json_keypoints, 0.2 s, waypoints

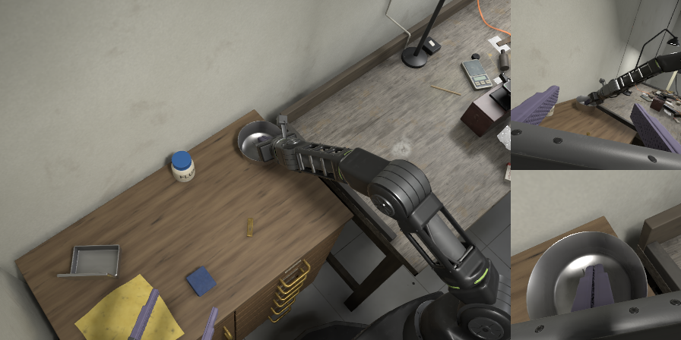R 759 -193 33, 65 -15 -74, -23 -97 0, 1. L 433 284 330, 57 -82 -7, -82 -57 2, 110. Camera 216 321 1261, 35 -31 -89, -62 -78 3
{"right": {"points": [681.3, -174.6, 122.3, 761.8, -182.6, 33.1, 757.0, -203.0, 33.1]}, "left": {"points": [364.4, 381.8, 338.3, 379.7, 246.3, 331.5, 486.1, 320.9, 328.4]}}

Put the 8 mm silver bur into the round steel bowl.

{"right": {"points": [683.0, -174.9, 114.4, 763.7, -183.2, 25.3, 759.1, -202.7, 25.3]}, "left": {"points": [364.2, 381.6, 338.3, 379.5, 246.1, 331.5, 486.0, 320.6, 328.5]}}
